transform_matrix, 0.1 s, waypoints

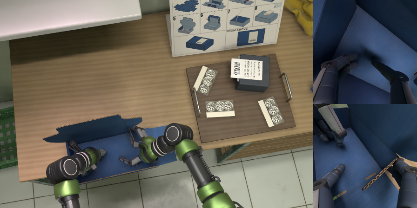R 518 75 26, 41 69 -60, 90 -40 16, 94, tips 0 -55 145, 12 56 146, -12 56 147. L 470 199 19, 1 -1 -100, 51 -86 1, 30, tips 0 24 145, 12 -23 146, -12 -23 146. Base. Camera 280 0 1354, 27 -4 -96, -17 -98 0
right matrix: 0.130 0.904 0.408 0.518 0.605 -0.398 0.689 0.075 0.785 0.158 -0.599 0.026; gripper: 0.094; thumb: 0.000 -0.055 0.145; index: 0.012 0.056 0.146; middle: -0.012 0.056 0.147
left matrix: 0.859 0.512 0.009 0.470 0.512 -0.859 -0.011 0.199 0.002 0.014 -1.000 0.019; gripper: 0.030; thumb: 0.000 0.024 0.145; index: 0.012 -0.023 0.146; middle: -0.012 -0.023 0.146
base: 0.000 0.000 0.000

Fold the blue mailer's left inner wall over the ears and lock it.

right matrix: 0.124 0.898 0.422 0.522 0.623 -0.402 0.672 0.069 0.773 0.180 -0.609 0.031; gripper: 0.105; thumb: 0.000 -0.063 0.145; index: 0.012 0.062 0.146; middle: -0.012 0.061 0.147
left matrix: 0.861 0.508 0.010 0.470 0.508 -0.861 -0.015 0.199 0.001 0.018 -1.000 0.011; gripper: 0.029; thumb: 0.000 0.023 0.146; index: 0.012 -0.023 0.147; middle: -0.012 -0.023 0.147
